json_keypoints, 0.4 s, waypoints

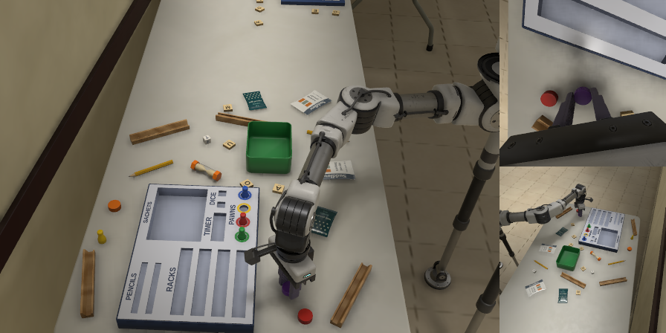R 734 420 28, 0 0 -100, 52 -85 -1, 30. Base. Camera 797 1136 1056, 2 -73 -69, -100 -4 1
{"arm": {"points": [734.2, 419.8, 148.4, 720.7, 441.9, 28.5, 746.9, 398.8, 28.3]}, "base": [0.0, 0.0, 0.000]}

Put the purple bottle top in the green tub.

{"arm": {"points": [741.4, 351.0, 199.9, 726.4, 370.2, 80.0, 756.3, 332.9, 79.8]}, "base": [-0.2, -0.3, 0.000]}
